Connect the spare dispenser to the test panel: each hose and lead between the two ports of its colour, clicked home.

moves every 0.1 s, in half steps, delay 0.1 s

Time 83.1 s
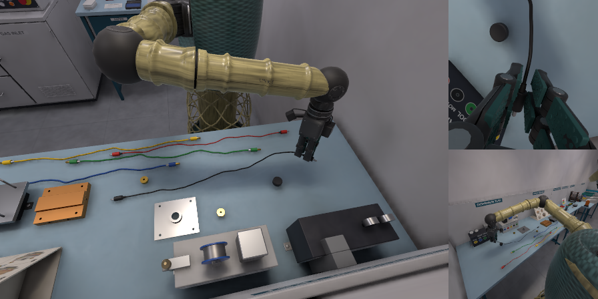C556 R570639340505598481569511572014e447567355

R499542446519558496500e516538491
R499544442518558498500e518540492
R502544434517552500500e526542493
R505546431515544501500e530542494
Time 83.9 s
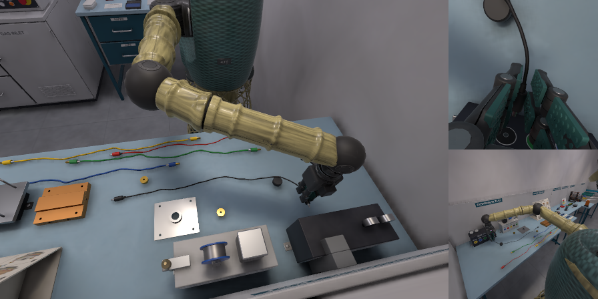C556 R571656312500600501598500518014e457584352

R504500484
hold
hold
hold
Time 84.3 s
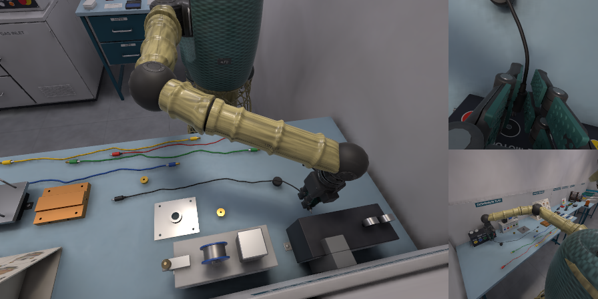C556 R571657309500600500598500518014e460585352

R501502487
R503502475
R505502476
R505500482
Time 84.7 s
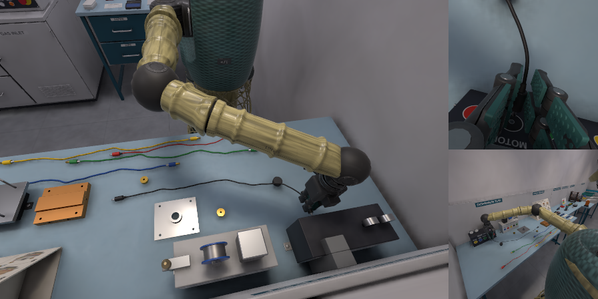C556 R572657306500600500598500518014e461585352

R502498488
R502498490
R503500493e504508500
R503500493
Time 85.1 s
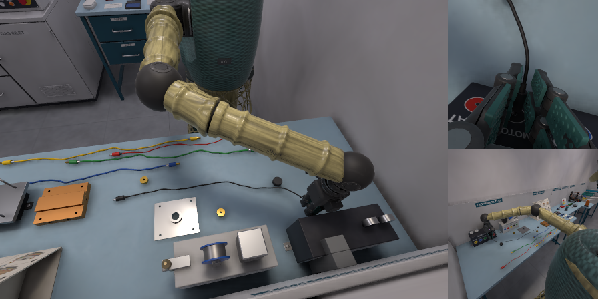C556 R572657303500600500598500518014e463585352

hold
hold
hold
R502502494
R502500488
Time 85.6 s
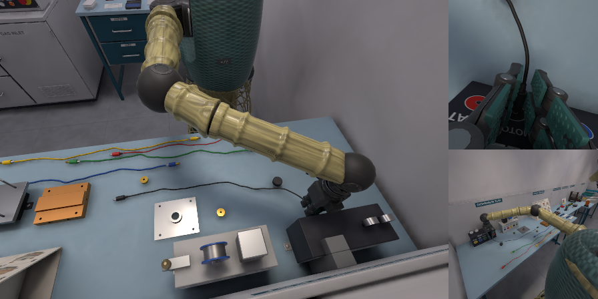C556 R572657302500600500598500518014e463586352

R505500482498500499500
R504502478494500498500
R504502478
R506500474
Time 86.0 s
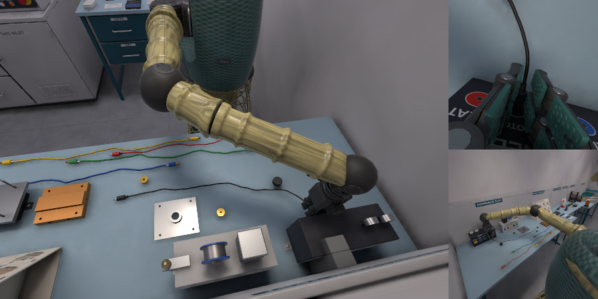C556 R572657301500600500598500517014e465586352

R506502474
hold
R502502484
R501502492494498498500e490498498
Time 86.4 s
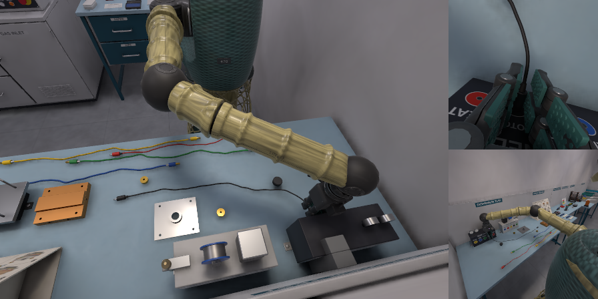C556 R573657301499600501598501517014e466587353

R501502498e488504498
R500502500496500499500e490504498
R500500500e496502499
Re500496500
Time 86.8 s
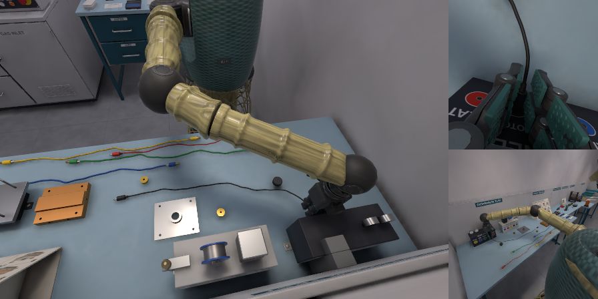C556 R572657301500600500598500518014e464587352

hold
hold
R500500500500500500513
hold
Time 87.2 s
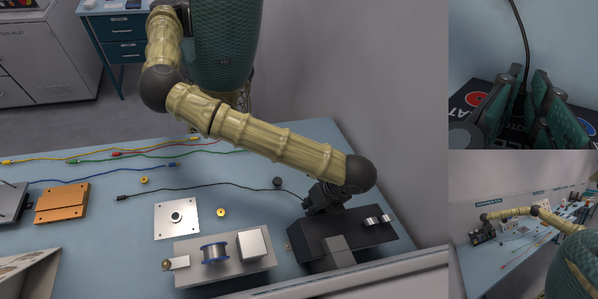C556 R572657301500600500598500518014e464587352

hold
hold
R499496504
R495480513
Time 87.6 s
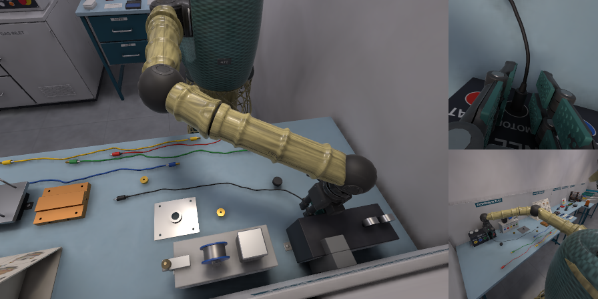C556 R572657301500600500598500518028e464587352

R487458527500500500522
R466438538495500496500e434460500
R443430542486504491500e397452501
R422442535475508482500e367448507
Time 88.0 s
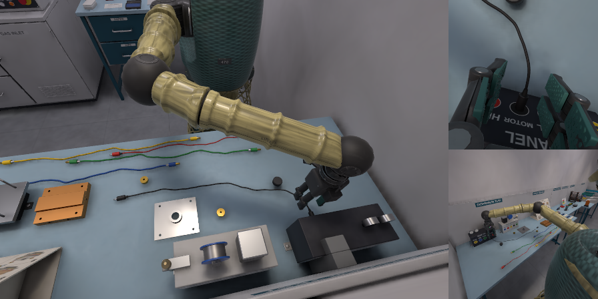C556 R567647307502600496599499517049e457581352

R413456525466512476500e349458515
R408470516463518473500e343472523
R401480511464522471500e349482532
R389486509471530474500e357492537
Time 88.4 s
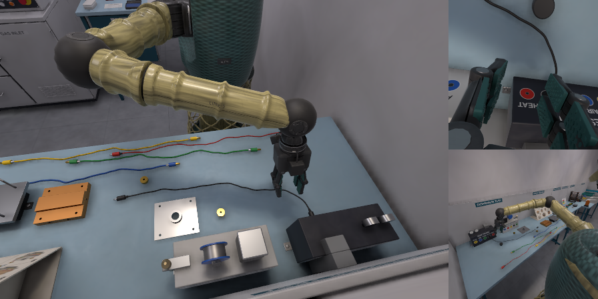C556 R548638312518593469598484508050e425571356

R378492507483536478500e366504541
R375496503494540483500e378508543
R373502503503542486500e390512546
R371502502506542490500e398514549
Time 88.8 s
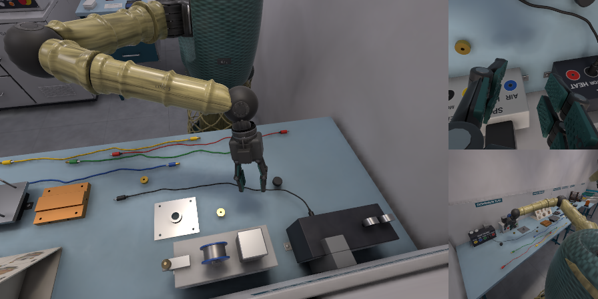C556 R521636314521586453593468484050e395571365

R369500501508542490500e400514554
R368500503508542490500e407510559
R370502504506544490500e410514562
R371500502504544491500e413516565
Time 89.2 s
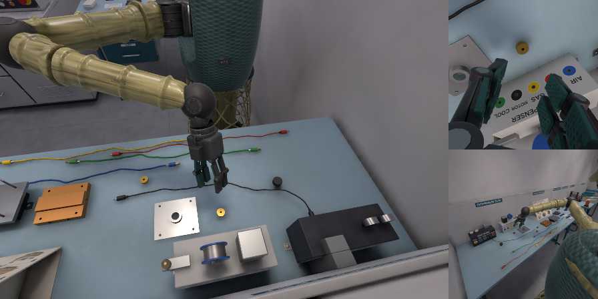C556 R492637315514586451580461454050e372574377

R371500502504542491500e416520568
R369500501504542491500e421520572
R371500502508544490500e427516573
R373504503520542493500e441516563
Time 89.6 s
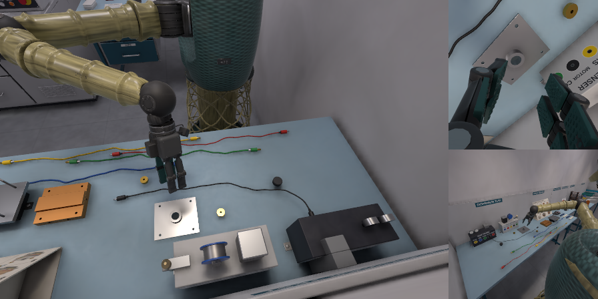C556 R462637315506587450557456430050e353579393

R372514504536538497500e457512550
R376530506552532499500e473512532
R385544505559526497500e485516516
R409564504551518496500e495522502
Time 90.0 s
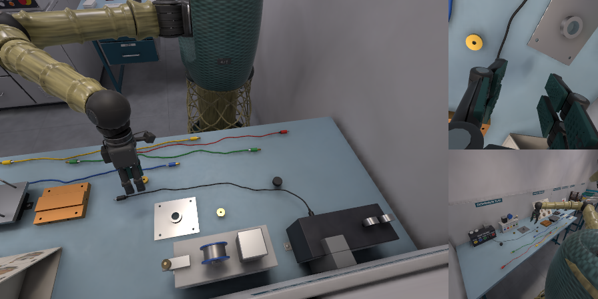C556 R434641316499597477533479408050e342582405

R432578504537510497500e496528499
R463570503520504499500
R487552501
R499526502
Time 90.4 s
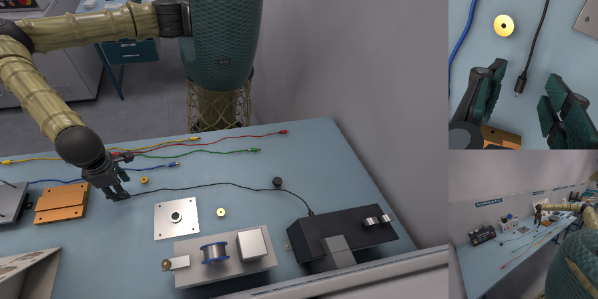C556 R421657317501600500526500404050e340587406

R502506501
hold
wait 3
R504496500
hold
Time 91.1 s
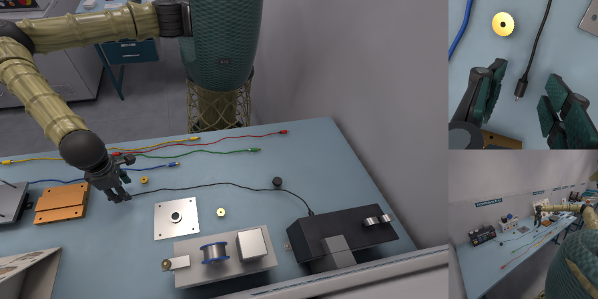C556 R421659317500600500527500404050e340588406

hold
hold
R501516498502500501472
R501532496502502501500
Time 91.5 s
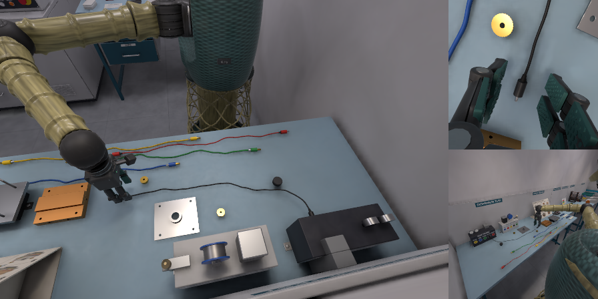C556 R422659317500600500527500404049e341588406

R501540496500504500500
R501540498e502520494
R500532500e501514496
R500522500e501510498
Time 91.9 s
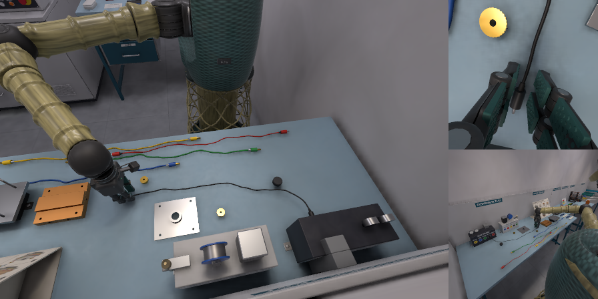C556 R422667316500600500525500403022e342591404

R502510501e500502500
Re500498500
hold
R499500502500500500478
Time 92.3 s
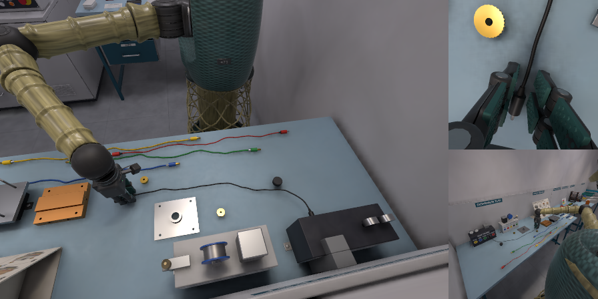C556 R422670316500600500525500403022e342591404

hold
hold
hold
hold
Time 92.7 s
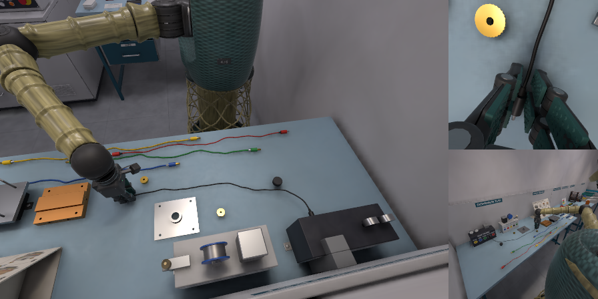C556 R422670316500600500525500403014e342591404

hold
R504474500
R507446498497500501500
R513418499489496502500e496476509
R522398498477490504500e492478516
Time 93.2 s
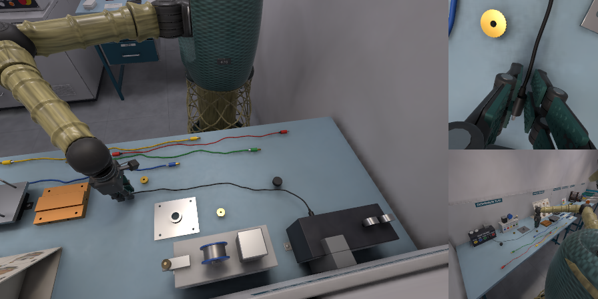C556 R422662316500600498525498403014e342589404

R527386496463482507500e486472527
R532384495451472511500e483470532
R536386495449464515500e487472527
R545392494457458518500e494474515
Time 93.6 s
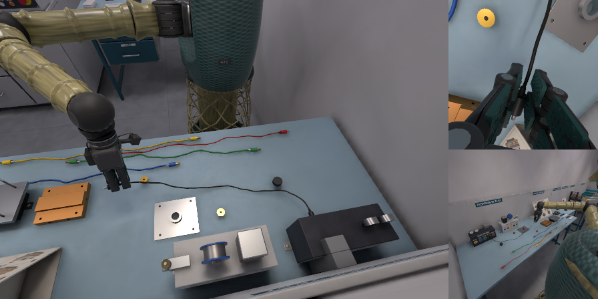C556 R429637315496594467542472414014e339583410

R562402494473454520500e512466490
R582412493488450519500e533458465
R604436491495448518500e548456448
R619468492498448516500e559462437
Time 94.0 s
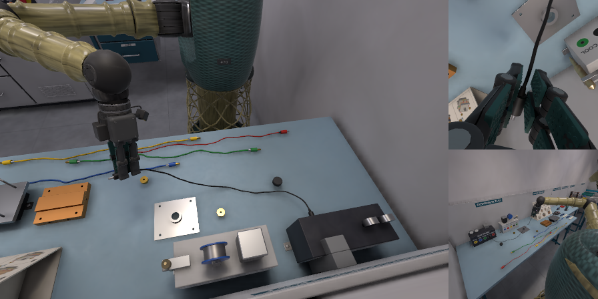C556 R444616313499587450574467441014e342576408

R623496492498450516500e565472431
R622522489500450517500e570482428
R615548486504448519500e572494429
R601568483510448519500e571506431
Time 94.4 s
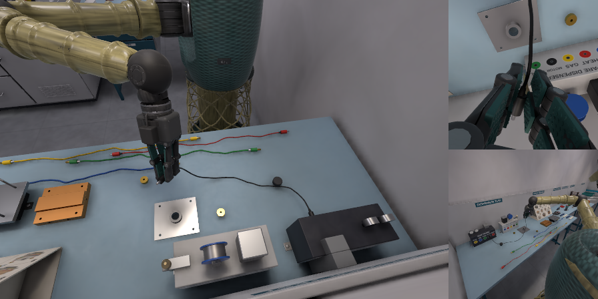C556 R471617311506587451594479474014e356569393

R574584479525452518500e573516434
R547598477540458519500e574522436
R525606473549466519500e573536438
R512604468549474517500e574546441
